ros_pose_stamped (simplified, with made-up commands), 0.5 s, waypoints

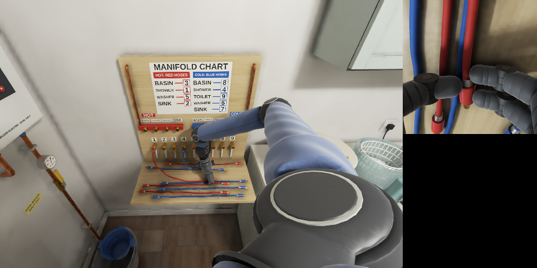R 589 -694 8, -18 -13 -97, 79 -61 -7, 9, tips 0 -20 158, 15 9 159, -15 14 160. Base. Head -48 37. Camera 113 -74 967, 53 -59 -60, -74 -67 0
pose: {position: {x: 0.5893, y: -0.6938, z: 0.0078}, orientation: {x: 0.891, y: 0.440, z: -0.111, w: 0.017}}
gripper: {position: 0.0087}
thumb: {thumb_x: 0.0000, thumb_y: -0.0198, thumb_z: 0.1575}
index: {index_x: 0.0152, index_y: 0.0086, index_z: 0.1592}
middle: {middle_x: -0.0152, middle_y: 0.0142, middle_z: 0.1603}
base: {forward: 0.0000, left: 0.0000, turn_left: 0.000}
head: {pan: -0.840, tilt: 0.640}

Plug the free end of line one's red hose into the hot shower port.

pose: {position: {x: 0.5895, y: -0.6941, z: 0.0059}, orientation: {x: 0.891, y: 0.439, z: -0.111, w: 0.019}}
gripper: {position: 0.0000}
thumb: {thumb_x: 0.0000, thumb_y: -0.0049, thumb_z: 0.1505}
index: {index_x: 0.0152, index_y: -0.0014, index_z: 0.1532}
middle: {middle_x: -0.0152, middle_y: 0.0022, middle_z: 0.1539}
base: {forward: -0.0002, left: 0.0002, turn_left: 0.000}
